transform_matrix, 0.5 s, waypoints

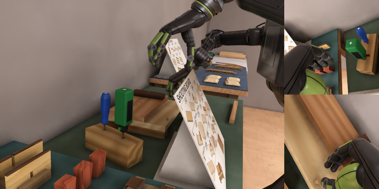R 437 -113 95, -1 -1 -100, 94 35 -2, 17, tips 16 29 125, 24 62 126, 7 62 125, -10 40 66, -21 39 59. L 442 395 320, 0 0 -100, -98 -20 0, 73, tips 15 -3 124, 21 -91 126, 4 -90 125, -13 -91 122, -27 -93 108. Base. Camera 399 1058 408, 17 -95 -26, -98 -19 7
right matrix: -0.352 0.936 -0.012 0.437 0.936 0.352 -0.010 -0.113 -0.005 -0.015 -1.000 0.095; gripper: 0.017; thumb: 0.016 0.029 0.125; index: 0.024 0.062 0.126; middle: 0.007 0.062 0.125; ring: -0.010 0.040 0.066; little: -0.021 0.039 0.059
left matrix: 0.202 -0.979 0.004 0.442 -0.979 -0.202 0.001 0.395 0.000 -0.004 -1.000 0.320; gripper: 0.073; thumb: 0.015 -0.003 0.124; index: 0.021 -0.091 0.126; middle: 0.004 -0.090 0.125; ring: -0.013 -0.091 0.122; little: -0.027 -0.093 0.108
base: 0.000 0.000 0.000

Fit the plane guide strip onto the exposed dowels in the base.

right matrix: -0.352 0.936 -0.005 0.436 0.936 0.352 -0.010 -0.113 -0.008 -0.008 -1.000 0.122; gripper: 0.015; thumb: 0.015 0.031 0.125; ring: -0.010 0.040 0.065
left matrix: 0.196 -0.981 0.003 0.440 -0.981 -0.196 0.003 0.395 -0.003 -0.004 -1.000 0.321
base: 0.001 0.001 0.000
